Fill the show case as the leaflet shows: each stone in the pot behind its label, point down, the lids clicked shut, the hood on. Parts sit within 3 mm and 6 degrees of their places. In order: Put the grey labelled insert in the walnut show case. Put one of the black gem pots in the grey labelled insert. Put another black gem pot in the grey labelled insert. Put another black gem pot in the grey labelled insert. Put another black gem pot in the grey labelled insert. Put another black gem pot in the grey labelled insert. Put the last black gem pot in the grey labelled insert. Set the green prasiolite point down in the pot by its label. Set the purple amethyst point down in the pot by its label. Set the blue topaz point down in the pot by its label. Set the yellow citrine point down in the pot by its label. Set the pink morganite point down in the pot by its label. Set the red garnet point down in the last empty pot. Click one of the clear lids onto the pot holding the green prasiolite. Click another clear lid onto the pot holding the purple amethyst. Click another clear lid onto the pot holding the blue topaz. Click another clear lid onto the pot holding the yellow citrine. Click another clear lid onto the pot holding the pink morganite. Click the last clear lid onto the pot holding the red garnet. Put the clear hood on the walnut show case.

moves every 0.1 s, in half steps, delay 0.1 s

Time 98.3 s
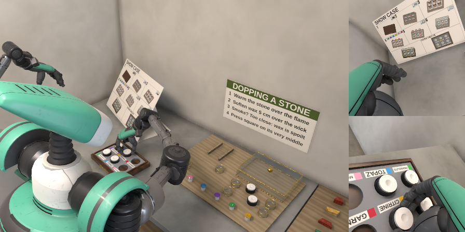C532 R451724525500600500401500517033t516522625i523570626m507570625r489543556l478542551e503673447 L372653540500600501441501419096t515512623i521394624m504394625r487393622l472396602e315665481

R500498500t499500500i500499500m500499500
Rt500499500i500501500m500501500
Rt500499500i500502500m500502500
Rt500499500i500503500m500503500
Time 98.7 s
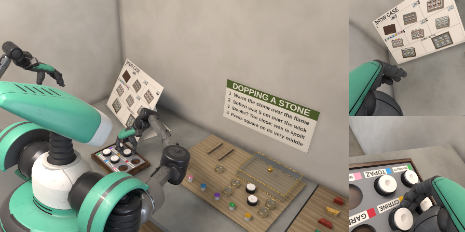C532 R451724526500600500401500517037t515519625i524571626m507571626r489543556l478542551e503673447 L372653540500600501441501419096t515512623i521394624m504394625r487393622l472396602e315665481

Rt500498500i500503500m500503500
Rt500497500i500504500m500504500r500498504l501498502
Rr500499503l500499503
Rt500499500r500498507l501498505
